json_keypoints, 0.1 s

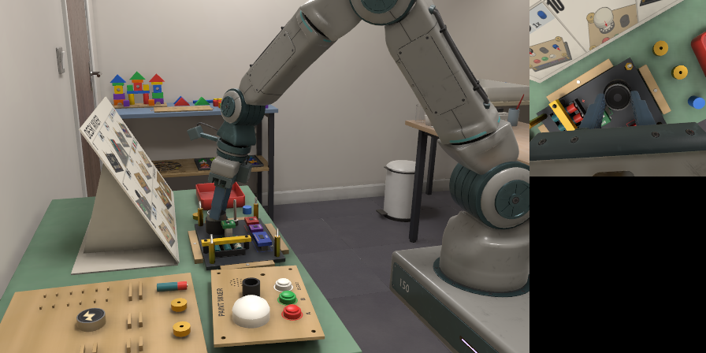R 485 -296 60, 22 -11 -97, -45 -89 0, 38. Base. Camera 640 666 423, -25 -93 -29, -97 26 0
{"arm": {"points": [458.6, -282.7, 176.7, 498.2, -269.5, 60.5, 472.2, -321.6, 60.3]}, "base": [0.0, 0.0, 0.000]}

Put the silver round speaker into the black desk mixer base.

{"arm": {"points": [463.8, -284.4, 174.6, 497.4, -274.3, 57.3, 475.9, -317.6, 57.4]}, "base": [0.0, -0.2, 0.000]}
